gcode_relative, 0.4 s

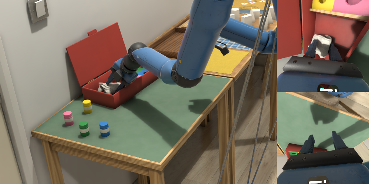R 318 -88 112, 26 14 -96, -47 88 0, 60. L 646 -49 45, 65 -7 -75, -75 8 -66, 42. Base. Camera -354 1289 853, 49 -74 -45, -86 -50 -11

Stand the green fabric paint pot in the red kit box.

T2 G91 G1 X-0.3 Y7.5 Z48.9 A0.9 B0.6 C-1.8 S41.7
